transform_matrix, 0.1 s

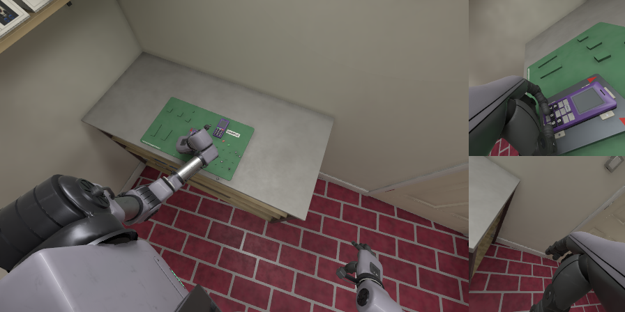R 428 -319 131, 0 0 -100, 100 0 0, 96, tips 15 -12 123, 26 105 124, 5 106 125, -16 106 122, -40 102 103. L 323 481 37, 4 3 -100, 48 -88 0, 6, tips 15 -31 109, 22 -61 110, 5 -43 74, -11 -40 66, -27 -37 59. Base. Head 45 68. Camera 201 40 889, 27 27 -92, 70 -71 0
right matrix: 0.001 1.000 -0.003 0.428 1.000 -0.001 -0.001 -0.319 -0.001 -0.003 -1.000 0.131; gripper: 0.096; thumb: 0.015 -0.012 0.123; index: 0.026 0.105 0.124; middle: 0.005 0.106 0.125; ring: -0.016 0.106 0.122; little: -0.040 0.102 0.103
left matrix: 0.875 0.481 0.044 0.323 0.481 -0.876 0.028 0.481 0.052 -0.003 -0.999 0.037; gripper: 0.006; thumb: 0.015 -0.031 0.109; index: 0.022 -0.061 0.110; middle: 0.005 -0.043 0.074; ring: -0.011 -0.040 0.066; little: -0.027 -0.037 0.059
base: 0.000 0.000 0.000
head: 0.777 1.181

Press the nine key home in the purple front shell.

left matrix: 0.872 0.488 0.020 0.322 0.486 -0.871 0.078 0.495 0.055 -0.058 -0.997 0.036; gripper: 0.007
